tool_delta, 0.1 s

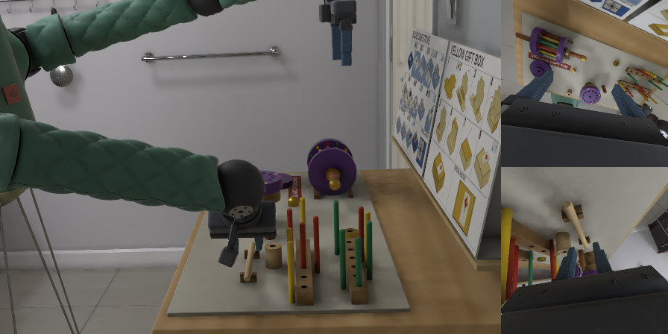R -29 444 1147, 4 71 71, -100 0 5, 31. L 190 157 1491, 0 100 0, 4 0 -100, 110. Camera 509, -1 26 97, 100 5 0

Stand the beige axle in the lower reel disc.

R504499505 L500500500500500500500
